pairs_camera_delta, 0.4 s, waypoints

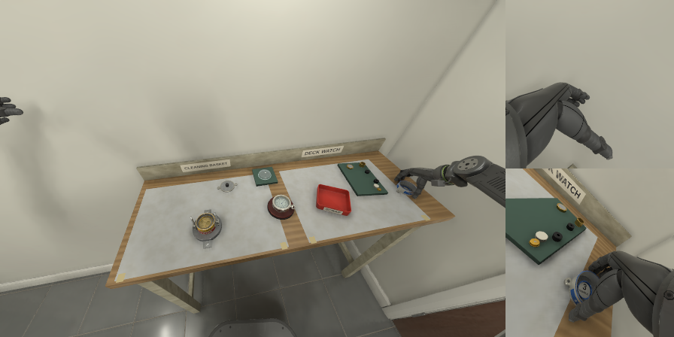R 593 71 652, 0 72 69, -12 -69 72, 75, tips 13 -5 105, 17 82 106, 4 84 106, -11 83 102, -23 83 88. L -515 -130 357, 55 -40 74, 83 36 -43, 81, tips 13 10 103, 18 -89 104, 3 -90 105, -11 -90 102, -24 -88 86. Base. Camera 519, 0 -72 -69

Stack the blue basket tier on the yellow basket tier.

R: grip=-24 thumb thumb_x=+0 thumb_y=+10 thumb_z=+0 index index_x=+0 index_y=-9 index_z=+0 middle middle_x=+0 middle_y=-10 middle_z=+0 ring ring_x=+0 ring_y=-12 ring_z=+0 little little_x=+0 little_y=-11 little_z=+3 | L: position x=+0 y=+0 z=+0 rotation rx=-0.1 ry=+0.0 rz=+0.0 | base forward=+0 left=+0 turn_left=+0.0
